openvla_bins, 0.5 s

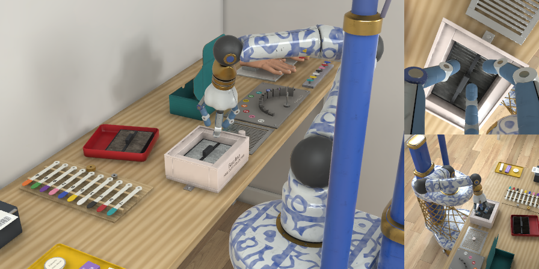R 40 -23 1519, -9 72 69, 84 43 -33, 36, tips 0 -27 147, 22 13 147, -22 13 146. Base. Camera 815, -2 -88 -47

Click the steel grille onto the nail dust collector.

161 97 181 178 124 153 66 128 128 128 128 128 128 128 128 128 128 128 128
